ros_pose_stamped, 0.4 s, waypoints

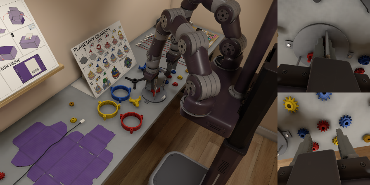R 356 -215 61, -1 0 -100, -2 -100 0, 56. L 388 -19 33, -1 0 -100, 5 -100 0, 6. Base. Camera -90 928 948, 37 -64 -67, -83 -56 7
right_pose: {position: {x: 0.3563, y: -0.2152, z: 0.0611}, orientation: {x: -1.000, y: 0.012, z: 0.005, w: 0.000}}
right_gripper: {position: 0.0560}
left_pose: {position: {x: 0.3883, y: -0.0191, z: 0.0332}, orientation: {x: 1.000, y: 0.024, z: -0.005, w: 0.001}}
left_gripper: {position: 0.0064}
base: {forward: 0.0000, left: 0.0000, turn_left: 0.000}

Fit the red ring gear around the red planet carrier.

right_pose: {position: {x: 0.3560, y: -0.2148, z: 0.0605}, orientation: {x: -1.000, y: 0.016, z: 0.005, w: 0.001}}
left_pose: {position: {x: 0.3881, y: -0.0191, z: 0.0327}, orientation: {x: 1.000, y: 0.025, z: -0.001, w: 0.002}}
left_gripper: {position: 0.0164}
base: {forward: 0.0000, left: -0.0001, turn_left: 0.000}
